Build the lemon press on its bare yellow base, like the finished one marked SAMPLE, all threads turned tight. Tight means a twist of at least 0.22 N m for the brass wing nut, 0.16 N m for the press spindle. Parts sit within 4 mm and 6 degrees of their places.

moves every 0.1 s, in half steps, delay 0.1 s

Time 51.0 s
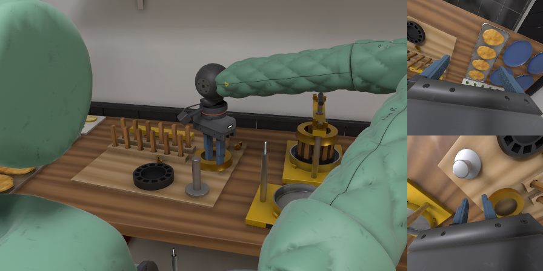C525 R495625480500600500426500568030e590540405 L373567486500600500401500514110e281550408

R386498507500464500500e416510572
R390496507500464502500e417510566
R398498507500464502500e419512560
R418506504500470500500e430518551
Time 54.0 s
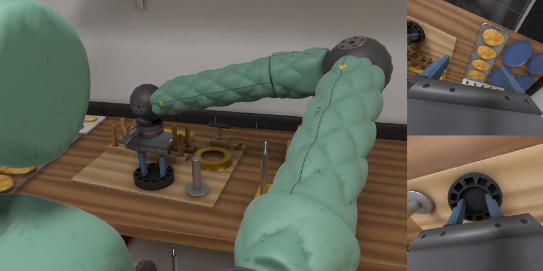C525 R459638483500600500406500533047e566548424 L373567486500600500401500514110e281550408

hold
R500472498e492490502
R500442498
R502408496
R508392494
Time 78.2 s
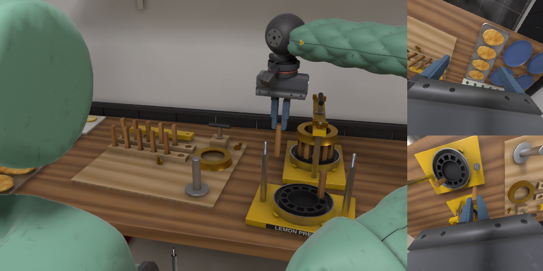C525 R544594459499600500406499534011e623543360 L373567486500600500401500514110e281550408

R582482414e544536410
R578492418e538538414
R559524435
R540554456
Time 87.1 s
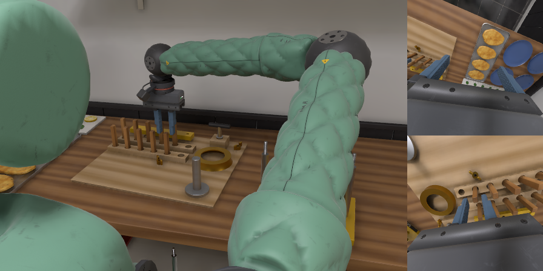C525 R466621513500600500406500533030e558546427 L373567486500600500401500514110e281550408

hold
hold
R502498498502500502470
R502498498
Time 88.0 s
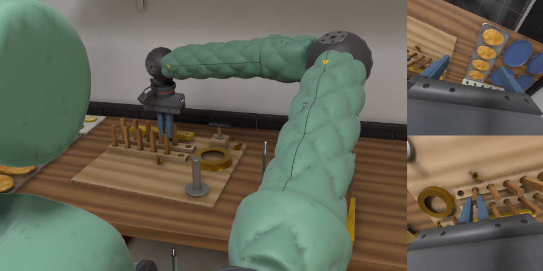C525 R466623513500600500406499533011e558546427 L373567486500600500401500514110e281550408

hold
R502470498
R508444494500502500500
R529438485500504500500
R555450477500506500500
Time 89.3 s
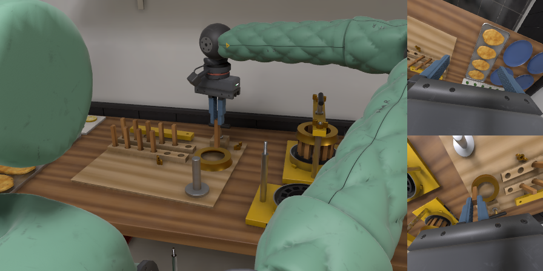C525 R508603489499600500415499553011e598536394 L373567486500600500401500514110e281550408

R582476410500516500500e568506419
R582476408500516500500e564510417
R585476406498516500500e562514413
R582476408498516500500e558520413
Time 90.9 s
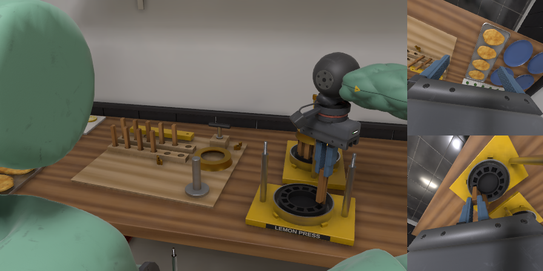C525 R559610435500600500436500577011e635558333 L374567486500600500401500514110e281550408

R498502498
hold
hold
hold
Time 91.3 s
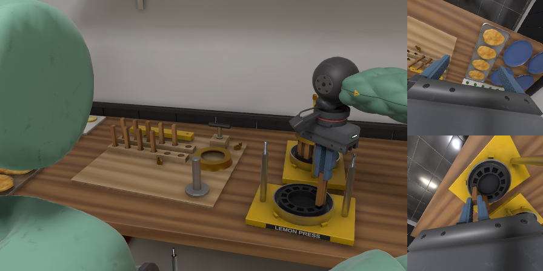C525 R559611435500600500436500577011e635558333 L374567486500600500401500514110e281550408

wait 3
R498498498
R496498498
hold
hold
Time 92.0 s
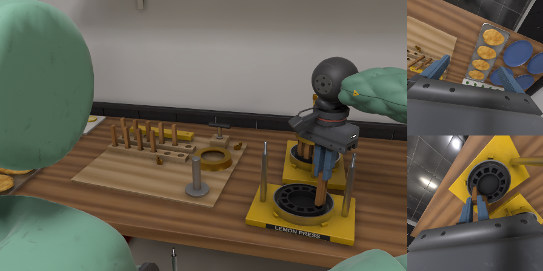C525 R559611435500600500436500577011e635558334 L374567486500600500401500514110e281550408

hold
R500498498
R500504498502502500500
R500508498
R500508498
R500506498
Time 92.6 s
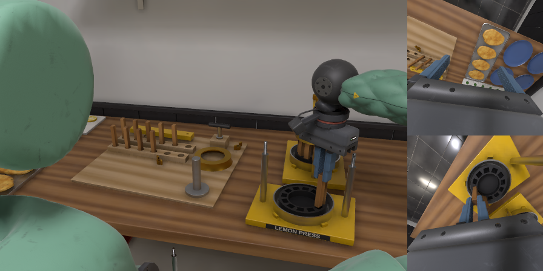C525 R559613435499600500437499578011e635559333 L374567486500600500401500514110e281550408

R500506498
R498510498
R498514498
R500516500
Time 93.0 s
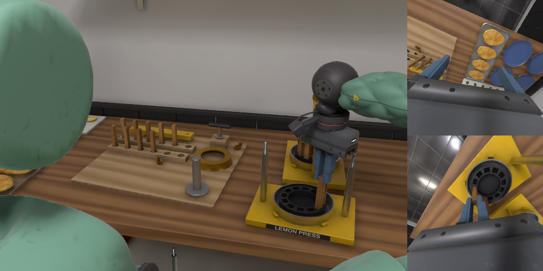C525 R559614435500600501437499578011e635559333 L373567486500600500401500514110e281550408

R500508500500500500500
R498504498
R498500496
hold
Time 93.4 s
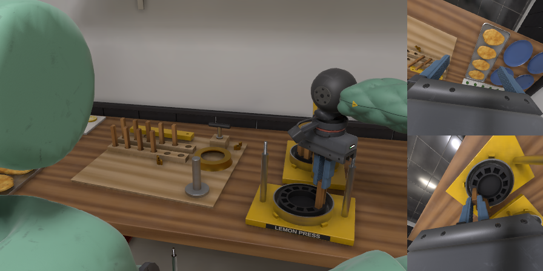C525 R559617435500600500437500578011e635560334 L374567486500600500401500514110e281550408

hold
hold
R500496498500500500510
R500496498500500500509
hold
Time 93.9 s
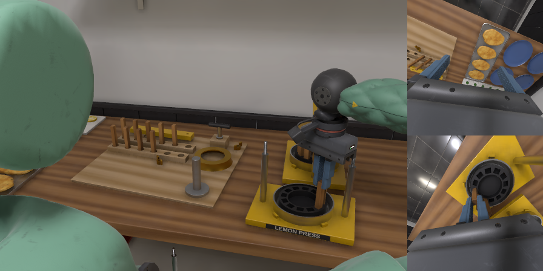C525 R559617435500600500437499578021e635560333 L374567486500600500401500514110e281550408

hold
R498498498
hold
hold
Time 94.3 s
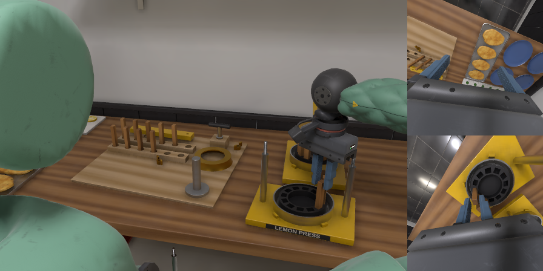C525 R559617435500600500437499578020e635560334 L374567486500600500401500514110e281550408

hold
hold
hold
hold
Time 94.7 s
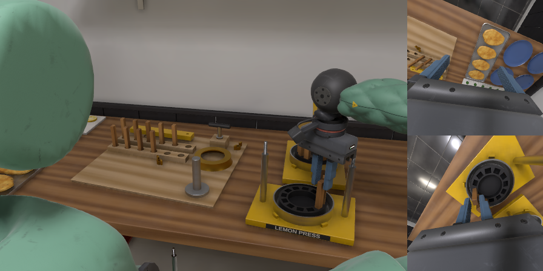C525 R559617435500600500437500578020e635560334 L374567486500600500401500514110e281550408

hold
R498472500
R494448504500500500510e491474518
R479450519500496500500
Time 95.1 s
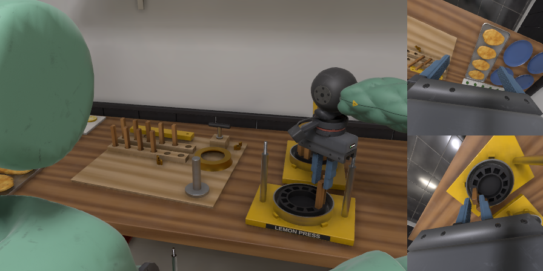C525 R559613435499600500437499578020e635558334 L374567486500600500401500514110e281550408

R460462538500492498500
R439480563500490498500
R424494581500486500500e452450618
R418500586500484500500e444454621
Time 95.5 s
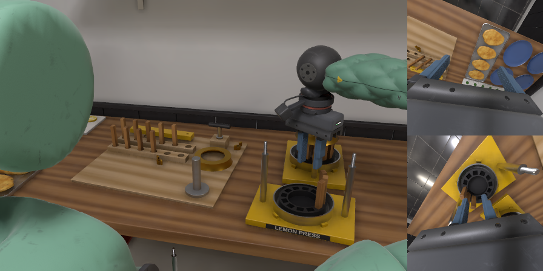C525 R551607444500600500433500574030e630551346 L374567486500600500401500514110e281550408

R416498584502486500500e438462619
R418498584502486500500e436474615
R416496586502484502500e428478617
R418500584500486502500e425486613
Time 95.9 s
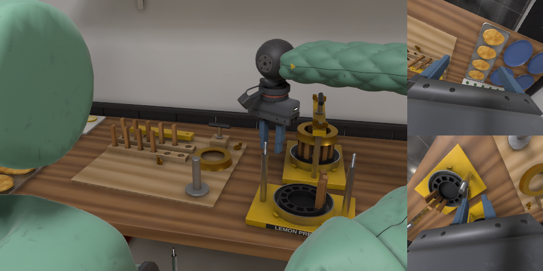C525 R530607466500600500424500565030e614540376 L373567486500600500401500514110e281550408

R418500586502486500500e421490608
R418500588502484500500e417496606
R422498586502484500500e415500598
R422500584502486500500e411508596
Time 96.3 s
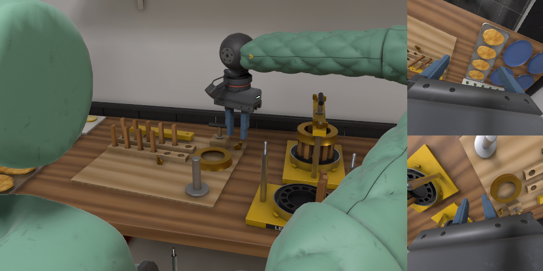C525 R511608485500600500417500556030e596538397 L373567486500600500401500514110e281550408

R420498584502486500500e408512592
R420498584502486500500e402514589
R420498586502484500500e398518585
R420500588502484500500e392524583
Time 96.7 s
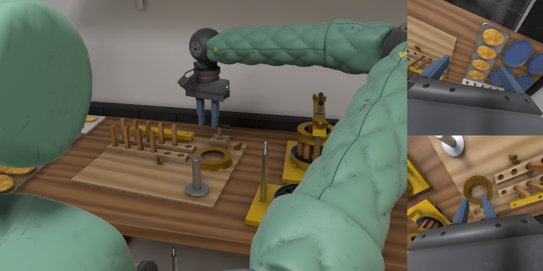C525 R492608504500600500411500546030e577539414 L373567486500600500401500514110e281550408

R422500586502486500500e388528579
R428502579502486500500e393530569
R439504567502488502500e403530557
R462518542502492502500e432534543
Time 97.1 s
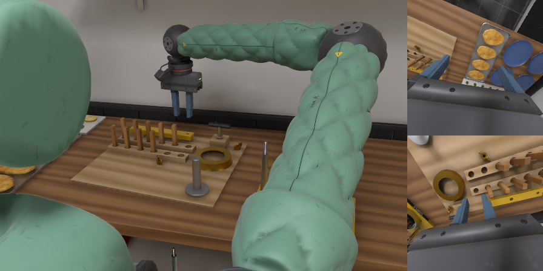C525 R477609521500600500407501537030e560542425 L373567486500600500401500514110e281550408

R483530521
R498526506
R504514500
R504504498
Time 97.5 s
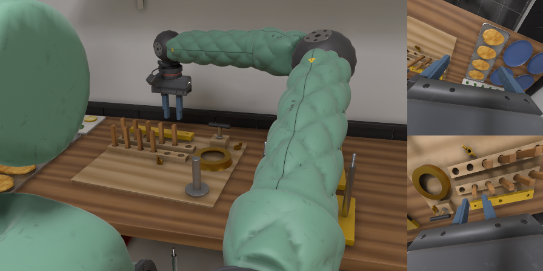C525 R471615528500600500406500533030e552546430 L373567486500600500401500514110e281549408

hold
hold
hold
hold
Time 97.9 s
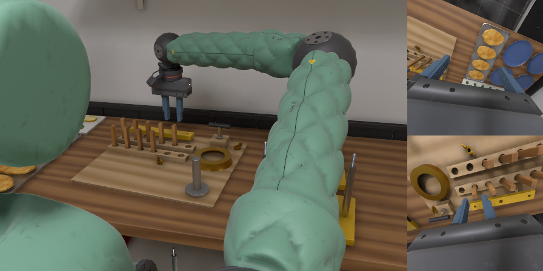C525 R471616528500600500406500534030e552546430 L373567486500600500401500514110e281550408

hold
R502498496
R502506496
R502522496
R502528496
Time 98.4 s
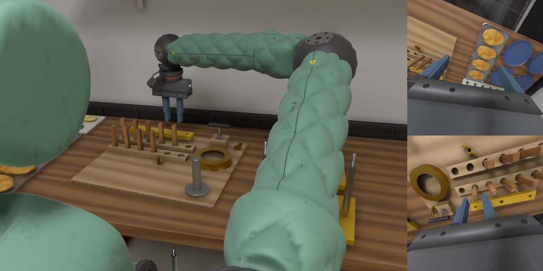C525 R471618528500600500406500534030e553548430 L373567486500600500401500514110e281550408

R502524496
R502514496
R502506496
hold
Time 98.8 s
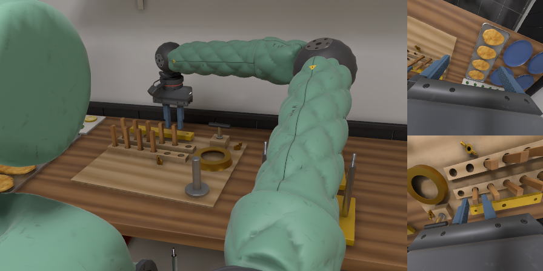C525 R471622527500600500406499534030e553550430 L373567486500600500401500514110e281550408

R502498498500500498470
hold
hold
R502496496
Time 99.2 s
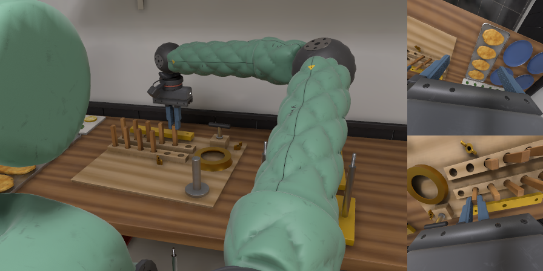C525 R471623528501600500406500534011e553550431 L373567486500600500401500514110e281550408

hold
hold
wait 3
R504498498
hold
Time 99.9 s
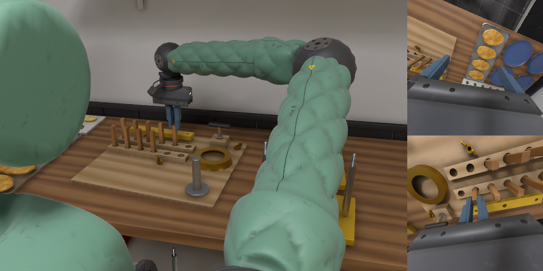C525 R471623527501600500406500534011e553549431 L373567486500600500401500514110e281550408

hold
hold
R502472496
R506448494
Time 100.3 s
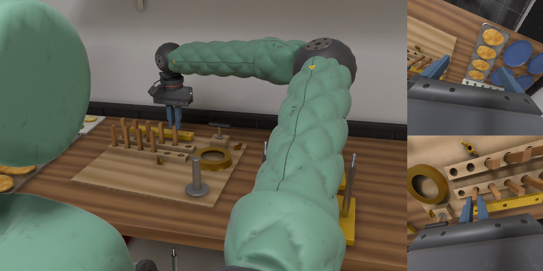C525 R471621527501600500406500534011e553549430 L373567486500600500401500514110e281550408

R521442481500506502500
R540452466500512502500e527480483
R565468447500518500500
R583484432498524500500
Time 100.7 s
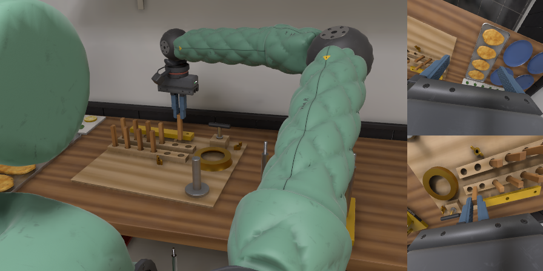C525 R479611521500600501409500541011e563542424 L373567486500600500401500514110e281549408

R594490422498530500500
R594492422498530500500e581492444
R594490422500530500500e579492440
R590490422500528500500e575498437
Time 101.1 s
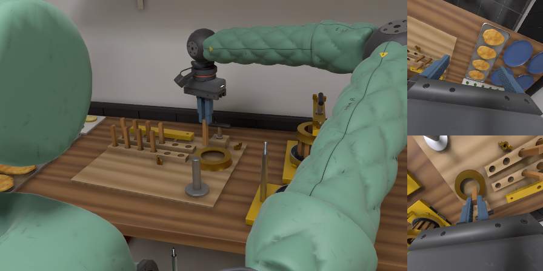C525 R500610504500600501420500561011e584538409 L373567486500600500401500514110e281550408

R590490418498528500500e575500433
R588490416498528500500e571502431
R584490412500530500500e570504425
R578490410500530500500e566506423
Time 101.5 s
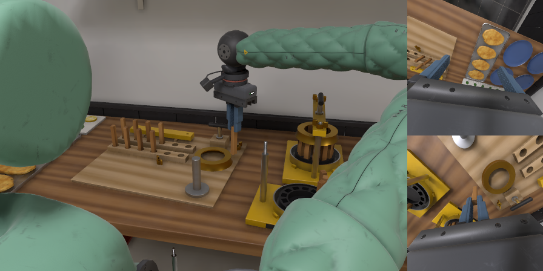C525 R519608486500600501435500576011e602537391 L373567486500600500401500514110e281550408

R575490403498530500500e564508419
R567490401498528500500e560512419
R563490399498528500500e558516415
R563490395498528500500e556520409
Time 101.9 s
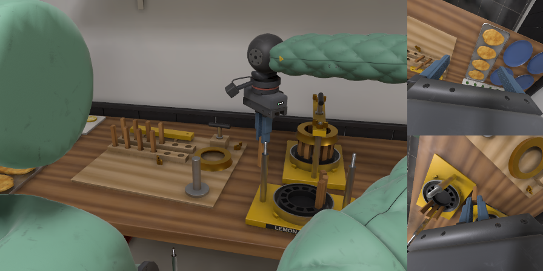C525 R534606465500600500454500589011e617539369 L373567486500600500401500514110e281550408

R563492397500528500500e552528406
R561492399500528500500e549532404
R557492401498528500500e542536408
R552494408498526500500e536538414
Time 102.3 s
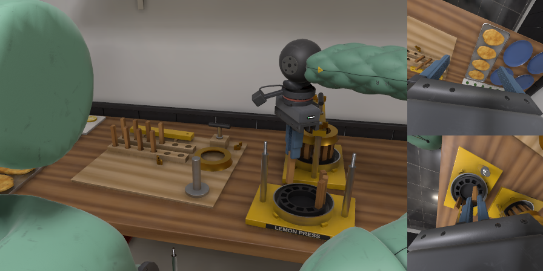C525 R548605443500600501474499597011e629547345 L374567486500600500401500514110e281550408

R539506434498518500500
R524520459498510500500
R511526480
R502520494500502498500
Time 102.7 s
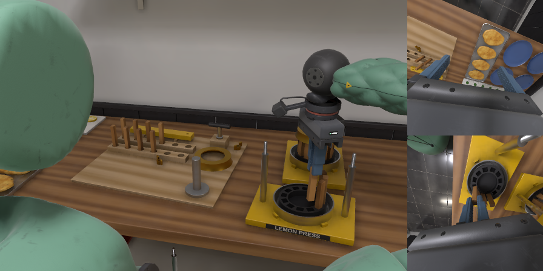C525 R554608433500600500483500599011e633552335 L374567486500600500401500514110e281550408

R498510498
R498504498500500500500
hold
R500500498
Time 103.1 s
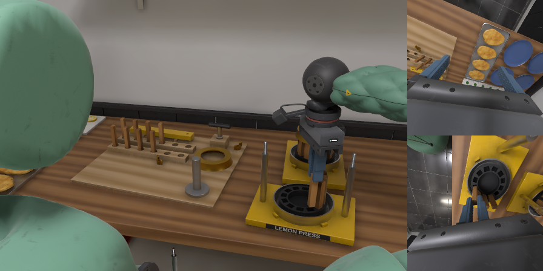C525 R554611432500600500484500599011e634554334 L374567486500600500401500514110e281550408

hold
hold
hold
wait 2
R496496498
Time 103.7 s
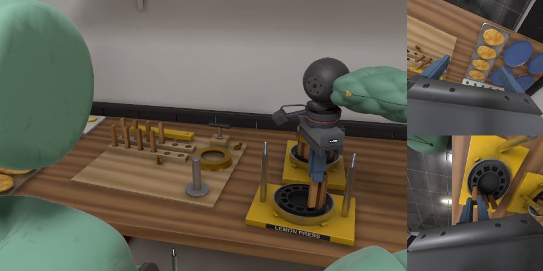C525 R554611433500600500484500599011e634554334 L374567486500600500401500514110e281550408

hold
R498498498
hold
hold
hold
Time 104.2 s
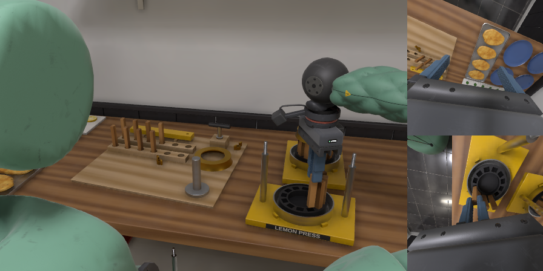C525 R554611433500600500484500599011e634554335 L374567486500600500401500514110e281550408

R500502498
R500506498
R500508498
R500508498
R498508498
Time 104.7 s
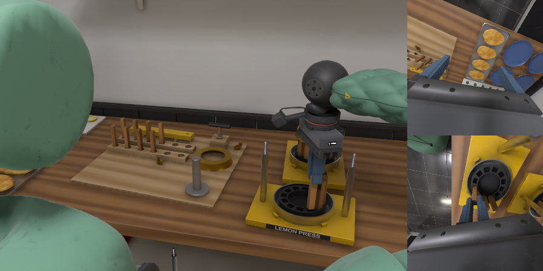C525 R554613433500600500484500599011e634555335 L374567486500600500401500514110e281550408

R498508498
R500512496
R500508496
R500506498
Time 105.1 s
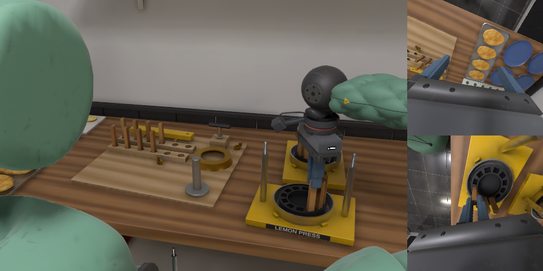C525 R554615432500600500484500599011e634556335 L374567486500600500401500514110e281550408

R500506498
R500504498
hold
hold
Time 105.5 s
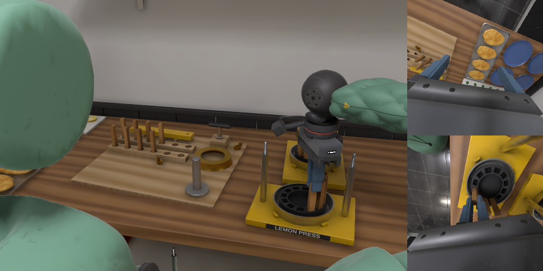C525 R554617432500600500484500599011e634556335 L374567486500600500401500514110e281550408

hold
R500498498500500500510
R500498498500500500509
hold
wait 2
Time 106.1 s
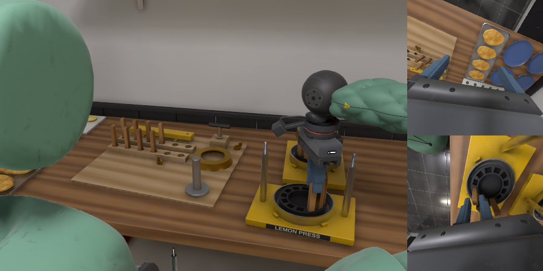C525 R554617432500600500484500599020e634556335 L374567486500600500401500514110e281550408

hold
hold
hold
hold
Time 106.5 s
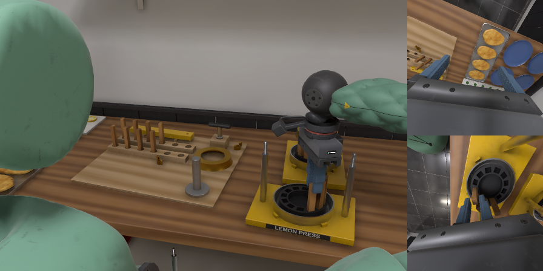C525 R554617432500600500484500599020e634556335 L374567486500600500401500514110e281550408

hold
hold
hold
R498474498e496484508
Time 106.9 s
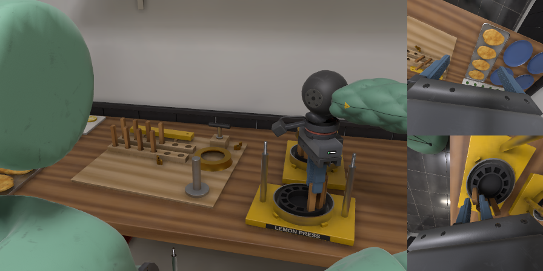C525 R554617432500600500484500599020e634556335 L374567486500600500401500514110e281550408

R496450502500500500510e491474514
R487448519500494500500e486468533
R474462541500488500500e477462559
R459478568500482500500e466454588
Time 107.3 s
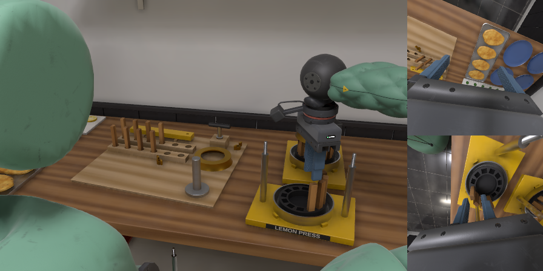C525 R552609436500600500481500598030e633552337 L374566486500600500401500514110e281550408

R448494586500478500500e455456608
R437500595502474500500e446462620
R432500591502474500500e442468615
R424496584502472500500e436470615
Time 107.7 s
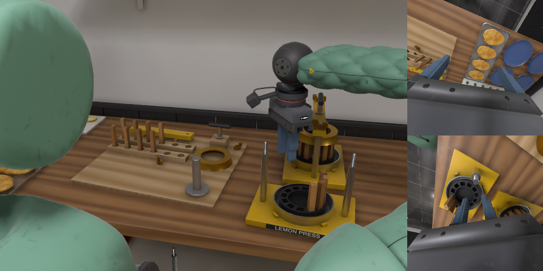C525 R538608457500600500462500592030e621541362 L374567486500600500401500514110e281550408

R418498578502472500500e433478611
R413498572502472500500e429484609
R407500568500472500500e425490607
R405500566500472500500e421494602
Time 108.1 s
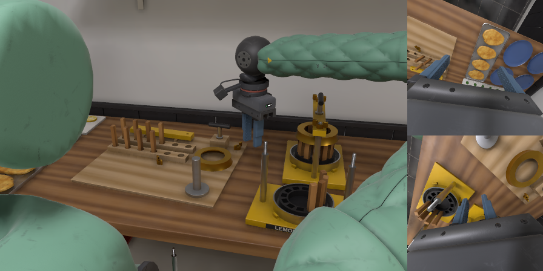C525 R521608472500600500445501584030e611537379 L373567486500600500401500514110e281550408

R405500564502474500500e419498596
R407498564502474500500e418502592
R405498564502472502500e414508590
R407498562502472502500e412514586
